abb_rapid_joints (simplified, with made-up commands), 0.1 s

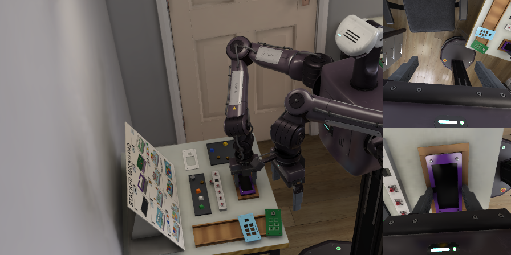R joints 90 58 -126 119 -58 -17 68, 342 -248 25, 0 0 -100, -98 21 0, 55. L joints 161 35 -130 112 -81 53 150, 403 193 442, 0 0 -100, 0 -100 0, 110. Torso joints 771. Base. Camera 877 1077 1532, -20 -74 -65, -94 33 -9
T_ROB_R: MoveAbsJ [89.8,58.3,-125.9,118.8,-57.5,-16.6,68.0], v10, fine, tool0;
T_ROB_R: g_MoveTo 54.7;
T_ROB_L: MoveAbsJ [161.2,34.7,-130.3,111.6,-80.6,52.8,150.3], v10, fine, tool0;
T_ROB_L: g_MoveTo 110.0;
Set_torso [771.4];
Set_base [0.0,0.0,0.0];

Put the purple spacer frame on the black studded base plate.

T_ROB_R: MoveAbsJ [89.6,58.3,-125.9,118.8,-57.4,-16.7,68.0], v20, fine, tool0;
T_ROB_R: g_MoveTo 65.8;
T_ROB_L: MoveAbsJ [161.2,34.8,-130.3,111.6,-80.6,52.8,150.3], v10, fine, tool0;
Set_base [0.1,0.0,0.0];
